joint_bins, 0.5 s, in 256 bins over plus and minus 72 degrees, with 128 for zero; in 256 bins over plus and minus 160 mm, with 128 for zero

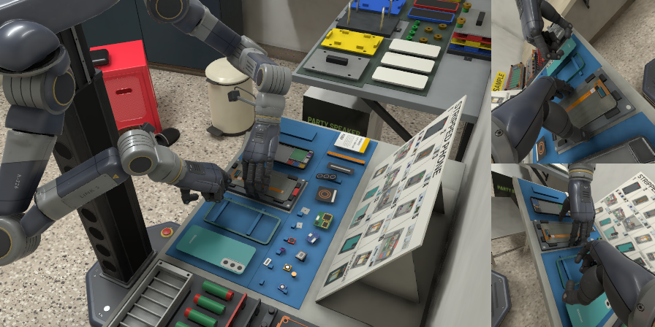R joints 79 42 -101 128 48 -71 2, 350 -99 55, -2 10 -99, 71 70 5, 23, tips 16 20 106, 17 73 107, 6 44 74, -10 40 66, -21 39 60. L joints 44 44 -80 102 65 -74 -47, 416 38 23, 15 0 -99, 1 100 0, 90, tips 15 5 124, 21 -101 126, 4 -99 125, -13 -98 122, -28 -98 105. Torso joints 586. Base. Camera 798 -706 834, -36 64 -67, 89 46 -5

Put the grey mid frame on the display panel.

128 128 128 128 128 128 128 60 128 128 128 128 128 128 128 128 128 128 128 128 128 128 128 127 129 130 129 129 127 129 238 128 128 128 128 128 128 128 128 128 128 128 128 128 128 128 128 128 128 128
